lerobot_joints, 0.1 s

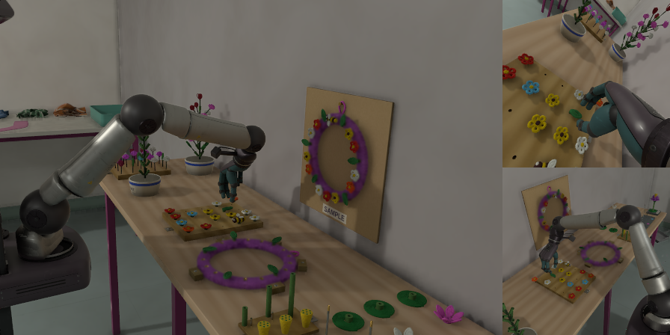R joints 30 45 38 69 12 72 -91, 603 31 71, 0 0 -100, 6 100 0, 28, tips 15 26 125, 24 69 125, 7 69 126, -10 40 66, -21 39 59. Torso joints 467. Base. Camera -92 -1206 557, 51 82 -26, 85 -52 3
{"j1.pos": 30.0, "j2.pos": 44.7, "j3.pos": 38.1, "j4.pos": 68.9, "j5.pos": 11.9, "j6.pos": 71.7, "j7.pos": -91.2, "grip.pos": 29, "thumb_x.pos": 14.9, "thumb_y.pos": 25.9, "thumb_z.pos": 124.8, "index_x.pos": 24.2, "index_y.pos": 68.7, "index_z.pos": 125.4, "middle_x.pos": 6.5, "middle_y.pos": 68.7, "middle_z.pos": 125.6, "ring_x.pos": -9.6, "ring_y.pos": 40.0, "ring_z.pos": 65.8, "little_x.pos": -21.2, "little_y.pos": 39.0, "little_z.pos": 59.4, "t1.pos": 466.7, "forward.pos": 0.0, "left.pos": 0.0, "turn_left.pos": 0.0}

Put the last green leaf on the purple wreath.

{"j1.pos": 29.8, "j2.pos": 45.7, "j3.pos": 37.9, "j4.pos": 71.4, "j5.pos": 11.7, "j6.pos": 68.3, "j7.pos": -92.0, "grip.pos": 29, "thumb_x.pos": 15.1, "thumb_y.pos": 25.8, "thumb_z.pos": 124.8, "index_x.pos": 24.2, "index_y.pos": 69.0, "index_z.pos": 125.5, "middle_x.pos": 6.6, "middle_y.pos": 68.5, "middle_z.pos": 125.5, "ring_x.pos": -9.6, "ring_y.pos": 39.9, "ring_z.pos": 65.8, "little_x.pos": -20.7, "little_y.pos": 39.2, "little_z.pos": 58.8, "t1.pos": 466.7, "forward.pos": -0.2, "left.pos": 0.1, "turn_left.pos": 0.0}
